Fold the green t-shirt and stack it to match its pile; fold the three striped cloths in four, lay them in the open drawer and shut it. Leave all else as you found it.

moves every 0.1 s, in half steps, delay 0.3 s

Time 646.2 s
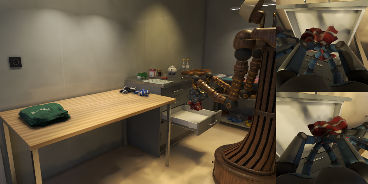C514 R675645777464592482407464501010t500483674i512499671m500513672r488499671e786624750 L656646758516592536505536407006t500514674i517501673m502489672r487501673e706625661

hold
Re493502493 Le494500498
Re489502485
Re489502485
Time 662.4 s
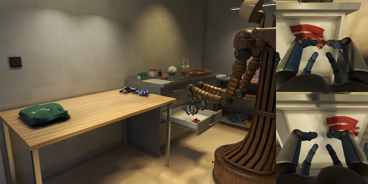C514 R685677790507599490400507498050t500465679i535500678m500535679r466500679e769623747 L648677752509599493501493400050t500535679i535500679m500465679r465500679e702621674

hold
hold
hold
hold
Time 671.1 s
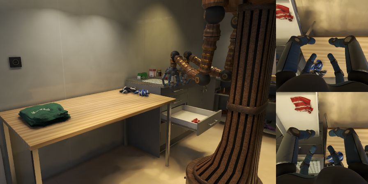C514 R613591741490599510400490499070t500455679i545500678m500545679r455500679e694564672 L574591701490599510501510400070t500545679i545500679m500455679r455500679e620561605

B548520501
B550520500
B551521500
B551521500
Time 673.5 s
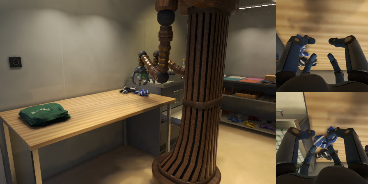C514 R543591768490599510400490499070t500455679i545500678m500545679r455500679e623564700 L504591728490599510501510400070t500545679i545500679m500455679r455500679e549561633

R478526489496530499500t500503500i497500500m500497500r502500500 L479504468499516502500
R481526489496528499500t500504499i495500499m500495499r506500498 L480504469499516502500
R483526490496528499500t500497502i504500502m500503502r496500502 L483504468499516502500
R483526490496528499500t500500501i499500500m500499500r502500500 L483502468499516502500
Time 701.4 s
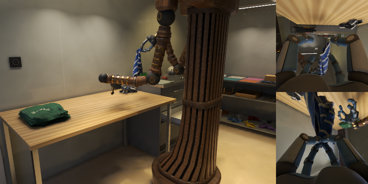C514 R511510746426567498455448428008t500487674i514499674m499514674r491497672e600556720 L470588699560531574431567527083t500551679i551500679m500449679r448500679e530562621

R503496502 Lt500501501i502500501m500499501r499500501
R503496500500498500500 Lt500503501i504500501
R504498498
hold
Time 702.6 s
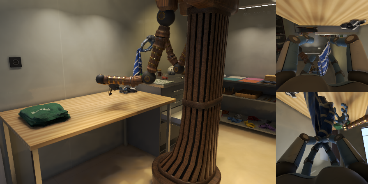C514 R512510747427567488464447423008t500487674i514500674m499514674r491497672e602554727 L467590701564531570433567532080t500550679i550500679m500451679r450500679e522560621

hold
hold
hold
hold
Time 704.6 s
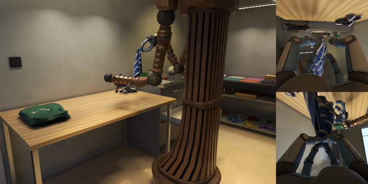C514 R512510747427567488464447423008t500487674i514500674m499514674r491497672e602554726 L476585717552527581430568522066t500544678i542500677m500459677r459500678e534563615

hold
L501500498
hold
hold
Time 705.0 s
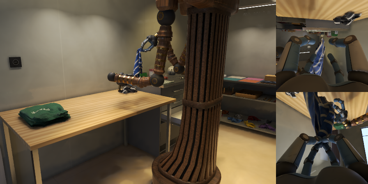C514 R512510747427567488465447423008t500487674i514500674m499514674r491497672e602554726 L478584721547526584429568518070t500545678i544500679m500455679r456500679e537564613

hold
hold
hold
hold
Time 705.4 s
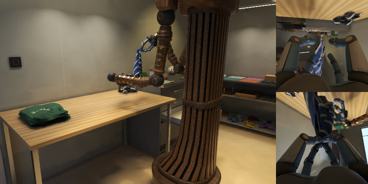C514 R512510747427567488464447423008t500487674i514500674m499514674r491497672e602554726 L478584721547526584429568518070t500545678i544500679m500455679r456500679e537564612

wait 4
L509500511i499500500m500501500r502500500
L517502522503500500500t500497499i494500498m500506498r507500498
L520502527t500499500i499500500m500502500r501500500
L520504527503500500500t500498500i496500499m500504499r504500499
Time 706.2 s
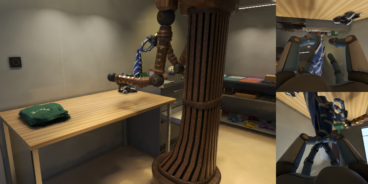C514 R512510747427567488464447423008t500487674i514500674m499514674r491497672e602554726 L478584721547526584429568518070t500545678i544500679m500455679r456500679e537564612

L519504526t500492498i489500497m500511497r511500496
L520502524501500498500t500498501i500500501m500500501r500500501
L520502524t500498499i497500499m500504499r504500499
L521504525503498500500t500502501i505500502m500495502r494500502
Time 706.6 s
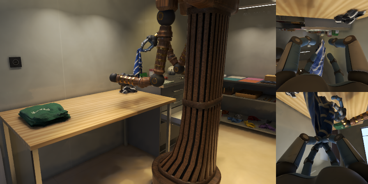C514 R512510747427567488464447423008t500487674i514500674m499514674r491497672e602554726 L482585728548524585430568520064t500543678i541500678m500459678r460500678e538564613

L519502526503498500500t500501501
L520502524503500500500t500500501i502500501m500498501r497500501
L520502524503500500500i498500500m500502500r503500500
L518504523501500498500t500495498i491500497m500510497r510500497
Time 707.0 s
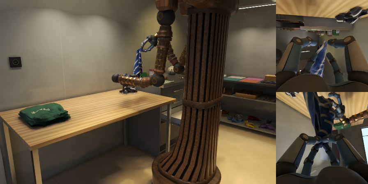C514 R512510747427567488464447423008t500487674i514500674m499514674r491497672e602554726 L487586734548523585430569521059t500540678i538500678m500462678r462500678e538564613

L510502514t500498500i499500500m500502500r501500500
L505498503t500500501i503500501m500497501r497500501
Li505500502
hold
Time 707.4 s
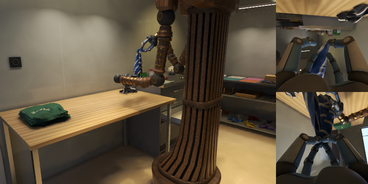C514 R512510747427567488464447423008t500487674i514500674m499514674r491497672e602554726 L490587739548521585431569522053t500538678i535500677m500465677r466500677e538564614

Lt500501500
hold
L500500497
hold
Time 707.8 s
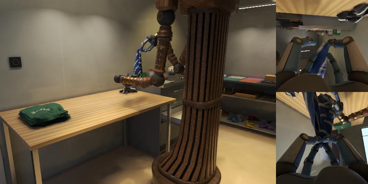C514 R512510747427567488464447423008t500487674i514500674m499514674r491497672e602554726 L490587739548521585431569522059t500539679i539500679m500461679r461500678e538564615

L500498497
hold
hold
hold
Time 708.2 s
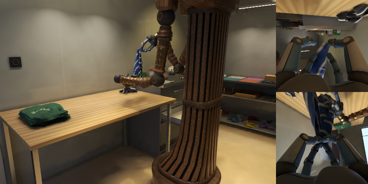C514 R512510747427567488464447423008t500487674i514500674m499514674r491497672e602554726 L490587739548521585431569522060t500540679i539500679m500460679r461500678e538564615

hold
hold
hold
hold
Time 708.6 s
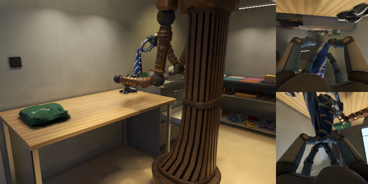C514 R512510747427567488464447423008t500487674i514500674m499514674r491497672e602554726 L490587739548521585431569522060t500540679i539500679m500460679r461500678e538564615

hold
L501500488503494500500t500502500i503500500m500498500r497500500
L501502478506486499500t500503500m500497500
L501502474507484497500t500503500i504500500m500496500r496500500
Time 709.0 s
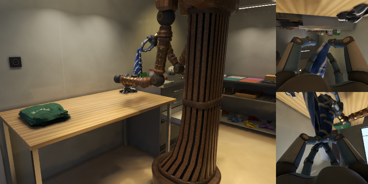C514 R512510747427567488464447423008t500487674i514500674m499514674r491497672e602554726 L490587739548521585431569522060t500540679i539500679m500460679r461500678e538564615

L501500474507484497500t500502500
L499502474506484499500t500503500i504500500m500496500r496500500
L499504474506486499500
L500504476505486496500t500504500i504500500m500496500r496500500
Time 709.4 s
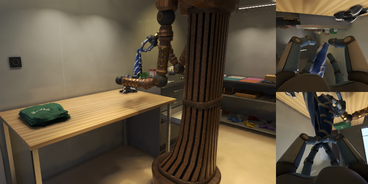C514 R512510747427567488465447423008t500487674i514500674m499514674r491497672e602554727 L490587736541518589430569518065t500543679i542500679m500458679r458500679e543564609

L499502477504484498500m500498500
L500502476506484499500t500504500i504500500m500496500r496500500
L501502474506486499500m500498500
L501502474507486497500t500504500i504500500m500496500r496500500
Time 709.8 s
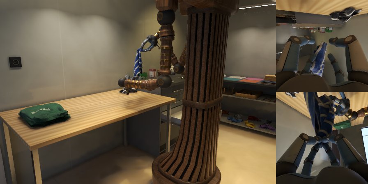C514 R512510747427567488465447423008t500487674i514500674m499514674r491497672e602554727 L489588730529514595429570512073t500546679i546500679m500453679r454500679e549565601

L501502478507486497500
L502502487503490500500
hold
hold
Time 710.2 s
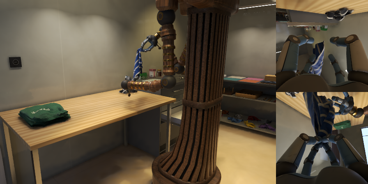C514 R512510747427567488465447423008t500487674i514500674m499514674r491497672e602554727 L488589724519510598429570506081t500551679i550500679m500450679r450500679e556564594

hold
hold
hold
hold
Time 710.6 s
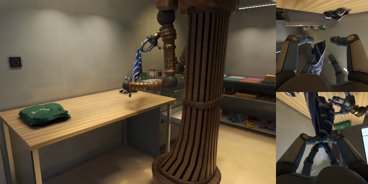C514 R512510747427567488464447423008t500487674i514500674m499514674r491497672e602554727 L488589724516509598429570505083t500552679i551500679m500449679r449500679e558564591

hold
hold
hold
hold
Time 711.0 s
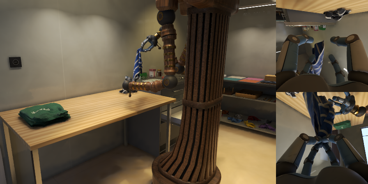C514 R512510747427567488464447423008t500487674i514500674m499514674r491497672e602554727 L488589724516509598429570505083t500552679i551500679m500449679r449500679e558564591

hold
hold
hold
hold
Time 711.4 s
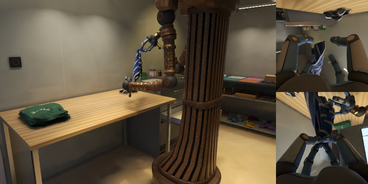C514 R512510747427567488464447423008t500487674i514500674m499514674r491497672e602554727 L488589724516509598429570505083t500552679i551500679m500449679r449500679e558564591

hold
hold
hold
hold
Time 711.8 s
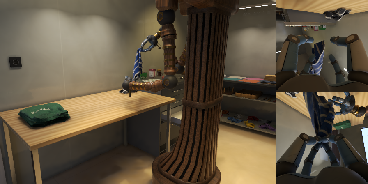C514 R512510747427567488464447423008t500487674i514500674m499514674r491497672e602554727 L488589724516509598429570505083t500552679i551500679m500449679r449500679e558564591

hold
hold
hold
hold
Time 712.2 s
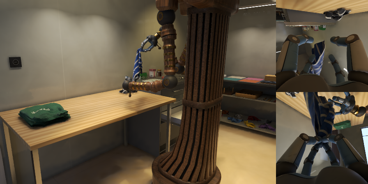C514 R512510747427567488464447423008t500487674i514500674m499514674r491497672e602554727 L488589724516509598429570505083t500552679i551500679m500449679r449500679e558564591

L501498508
L503498520t500499500i499500500m500501500r501500500
L504498525
L505498523
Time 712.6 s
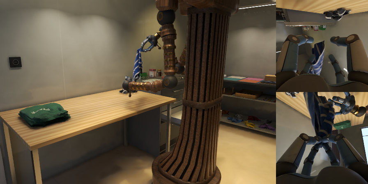C514 R512510747427567488464447423008t500487674i514500674m499514674r491497672e602554727 L488589724516509598429570505083t500552679i551500679m500449679r449500679e558564591

L504498522
L504498522t500499500
L504498522i499500500m500501500r501500500
L504498522r500500501
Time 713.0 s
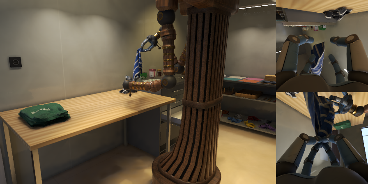C514 R512510747427567488464447423008t500487674i514500674m499514674r491497672e602554727 L488589729516509598429570505082t500551679i551500679m500449679r449500679e556564593

L504498522t500496499i495500499m500505499r505500499
L504498522t500499500i499500500m500501500r501500500
L504498522r501500500
L502498521500500500500
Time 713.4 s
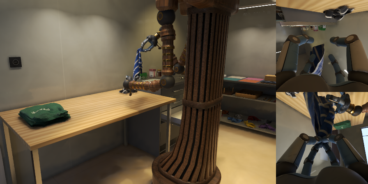C514 R512510747427567488464447423008t500487674i514500674m499514674r491497672e602554727 L489589735516509598429570505080t500550679i550500679m500450679r450500679e554564596

L502498511
hold
hold
L503498502t500497500i498500500m500502500r503500500
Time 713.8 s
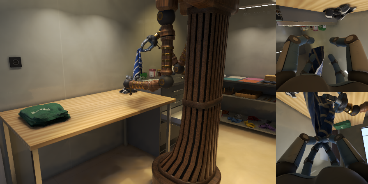C514 R512510747427567488464447423008t500487674i514500674m499514674r491497672e602554727 L489589740516509598429570505077t500549679i549500679m500451679r451500679e552565599

L503498507t500496499i494500499m500506499r506500499
L503498507t500485495i479500493m500521493r521500493
L503498507t500496500i497500500m500503500r504500500
L503500507t500498502i499500502m500501502r501500502
L503500507t500502502i502500502m500498502r498500502
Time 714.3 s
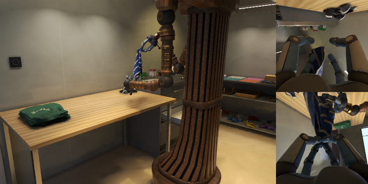C514 R512509747427567488464447423008t500487674i514500674m499514674r491497672e602554727 L489589741516509598429570505074t500546679i547500679m500453679r453500679e552565599

L504498505t500488496i482500494m500518494r518500494
L504498505t500497500i497500500m500503500r502500500
Lt500492498i490500497m500510497r510500497
Lt500504503i508500504m500492504r492500504
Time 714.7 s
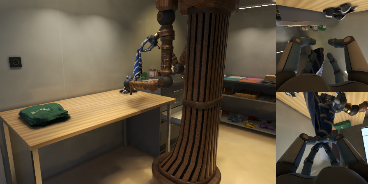C514 R512510747427567488464447423008t500487674i514500674m499514674r491497672e602554727 L489589743516509598429570505062t500541679i541500678m500460678r460500679e551565600

Lt500501502i503500503m500497503r497500503
Lt500501501i503500502m500497502r498500502
Lt500493497i490500496m500510496r510500496
Lt500496500i497500500m500503500r503500500
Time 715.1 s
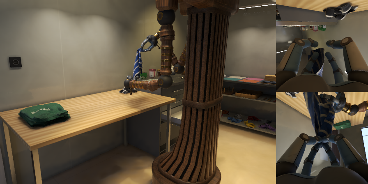C514 R512510747427567488464447423008t500487674i514500674m499514674r491497672e602554727 L490589744516509598429570505044t500533677i531500676m500469676r469500676e551565601

Lt500493497i490500496m500510496r510500496
Lt500502502i504500503m500496503r497500503
Lt500498499i497500499m500503499r504500499
Lt500491496i487500494m500513494r513500494
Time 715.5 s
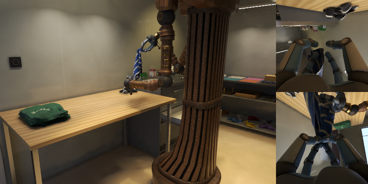C514 R512510747427567488464447423008t500487674i514500674m499514674r491497672e602554727 L490589743516509598429570505040t500531677i529500676m500471676r471500677e551565601

Lt500499501i500500501m500500501r499500501
Lt500495498i493500497m500507497r508500496
Lt500506504i508500505m500492505r491500505
Lt500499500i498500500m500502500r502500500
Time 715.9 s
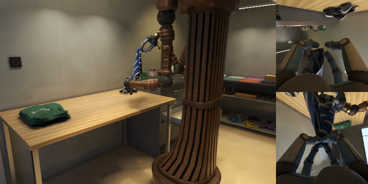C514 R512510747427567488464447423008t500487674i514500674m499514674r491497672e602554727 L490589743516509598429570505027t500525675i522500674m500478674r479500674e551565601

Lt500493497i490500495m500510495r510500495
Lt500499501i501500502m500499502r498500502
Lt500497499i496500498m500505498r505500498
Lt500505503i508500505m500492505r491500505
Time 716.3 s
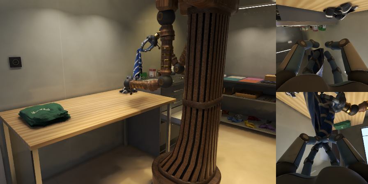C514 R512510747427567488464447423008t500487674i514500674m499514674r491497672e602554727 L490589743516509598429570505031t500527677i524500677m500476677r476500677e551565601

Lt500499500i498500500m500502500r502500500
Lt500491496i488500494m500512494r512500494
Lt500498502i500500502m500499502r499500502
Lt500495498i493500497m500507497r507500497
Lt500505503i508500505m500492505r491500505
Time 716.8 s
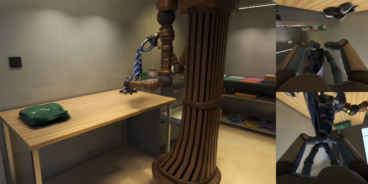C514 R512510747427567488464447423008t500487674i514500674m499514674r491497672e602554727 L490589743516509598429570505028t500525678i523500677m500477677r477500677e551565601

hold
Lt500502503i504500504m500496504r496500504
Lt500499500i499500500m500502500r502500500
Lt500491496i487500493m500513493r514500493
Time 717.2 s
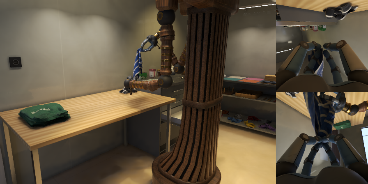C514 R512510747427567488464447423008t500487674i514500674m499514674r491497672e602554727 L490589743516509598429570505016t500520676i517500675m500483675r483500675e551565601

Lt500498499i497500498m500503498r503500498
Lt500500502i501500502m500500502r500500502
Lt500503501i504500502m500497502r497500502
Lt500492496i489500494m500512494r512500494
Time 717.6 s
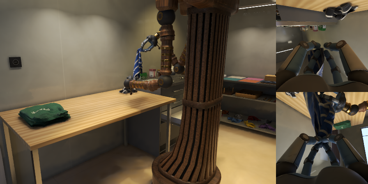C514 R512510747427567488464447423008t500487674i514500674m499514674r491497672e602554727 L490589743516509598429570505018t500520677i518500677m500482677r482500677e551565601

Lt500499500i499500500m500501500r501500500
Lt500492496i489500495m500511494r511500494
Lt500487493i483500489m499519488r519499488
Lt500482489i476500483m499526482r525499482
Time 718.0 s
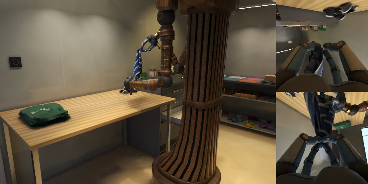C514 R512510747427567488464447423008t500487674i514500674m499514674r491497672e602554727 L490589743516509598429570505014t500518677i516500676m500485676r485500676e551565601

Lt500478485i469500476m498532475r532498475
Lt500478484i468500474m498533473r533497473
Lt500478484i467500474m498534473
Lt500477483i467500473m498534472
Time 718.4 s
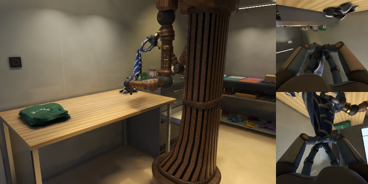C514 R512510747427567488464447423008t500487674i514500674m499514674r491497672e602554727 L490589743516509598429570505004t500513675i511500674m502489675r490503674e551565601

hold
Lr533497472
hold
hold
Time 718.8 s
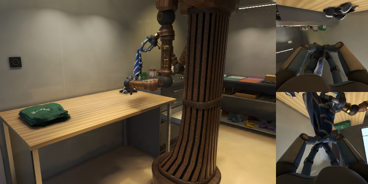C514 R512510747427567488464447423008t500487674i514500674m499514674r491497672e602554727 L490589743516509598429570505002t500512675i511500674m502490674r490503674e551565601

hold
hold
hold
hold
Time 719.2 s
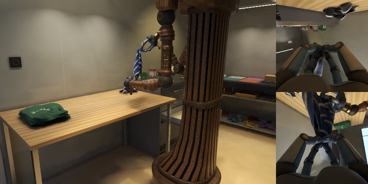C514 R512510747427567488464447423008t500487674i514500674m499514674r491497672e602554727 L490589743516509598429570505002t500512675i510500674m502490674r490503674e551565601

hold
hold
hold
hold
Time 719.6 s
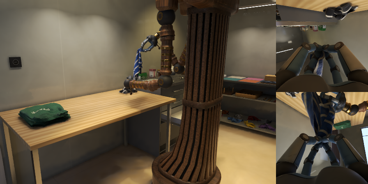C514 R512510747427567488464447423008t500487674i514500674m499514674r491497672e602554727 L490589743516509598429570505002t500512675i510500674m502490674r490503674e551565601

hold
hold
hold
hold
